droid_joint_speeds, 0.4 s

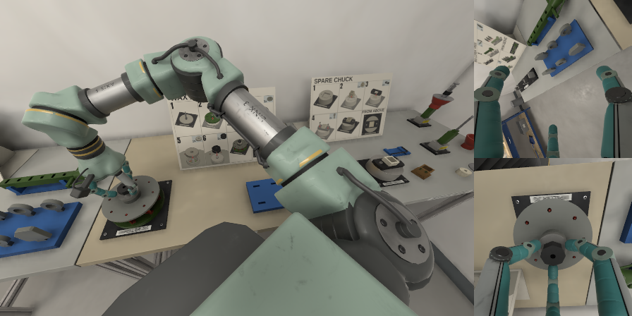R joints 109 4 -109 83 -96 90 -161, 505 39 118, 1 0 -100, 89 46 1, 45, tips 0 -31 147, 27 15 147, -26 15 146. L joints 114 66 -86 133 -145 119 -104, 470 334 269, 63 17 -76, -42 -75 -51, 142, tips 0 82 147, 71 -41 147, -71 -41 147. Torso joints 301. Base. Head -40 46. Camera 88 -49 517, 54 -45 -72, -64 -77 0

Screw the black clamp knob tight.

[-0.01, 0.01, 0.01, -0.01, 0.01, 0.01, 0.06, 0.72, 0.000, 0.012, 0.000, -0.010, -0.005, 0.000, 0.006, -0.001, 0.003, 0.00, 0.00, 0.00, 0.00, 0.00, 0.00, 0.00, 0.00, 0.000, 0.000, 0.000, 0.000, 0.000, 0.000, 0.000, 0.000, 0.000, 0.000, 0.000, 0.000, 0.000, 0.00, 0.00]
